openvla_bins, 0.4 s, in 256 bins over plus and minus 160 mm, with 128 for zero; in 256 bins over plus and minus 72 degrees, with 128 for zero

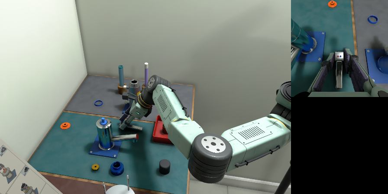R -88 108 1056, -55 60 58, 17 -60 78, 28. Camera 1583, 0 -79 -61

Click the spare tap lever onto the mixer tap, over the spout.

128 123 124 128 128 128 0
